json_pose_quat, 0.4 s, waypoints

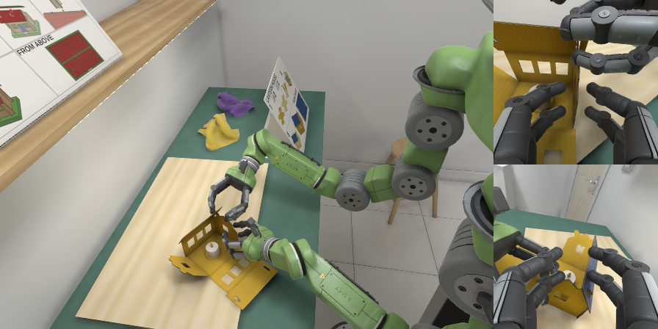R 579 -76 143, 31 89 -34, 92 -20 33, 32, tips 18 -24 147, 18 24 147, -18 24 147, -18 -23 146. L 544 -65 63, 77 -49 -41, -51 -86 6, 26, tips 19 21 147, 18 -21 147, -18 -21 147, -18 21 147. Base. Camera 329 525 816, 21 -76 -62, -97 -22 -5
{"right": {"position": [0.579, -0.076, 0.143], "rotation": [0.247, -0.572, -0.584, -0.521], "gripper": 0.032, "thumb": [0.018, -0.024, 0.147], "index": [0.018, 0.024, 0.147], "middle": [-0.018, 0.024, 0.147], "ring": [-0.018, -0.023, 0.146]}, "left": {"position": [0.544, -0.065, 0.063], "rotation": [0.168, 0.815, -0.204, 0.516], "gripper": 0.026, "thumb": [0.019, 0.021, 0.147], "index": [0.018, -0.021, 0.147], "middle": [-0.018, -0.021, 0.147], "ring": [-0.018, 0.021, 0.147]}, "base": [0.000, 0.000, 0.000]}

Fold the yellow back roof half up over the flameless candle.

{"right": {"position": [0.579, -0.076, 0.141], "rotation": [0.247, -0.573, -0.584, -0.520], "thumb": [0.018, -0.024, 0.146], "middle": [-0.018, 0.022, 0.146], "ring": [-0.018, -0.028, 0.148]}, "left": {"position": [0.515, -0.036, 0.066], "rotation": [0.185, 0.817, -0.189, 0.513], "middle": [-0.018, -0.021, 0.146], "ring": [-0.018, 0.020, 0.147]}}
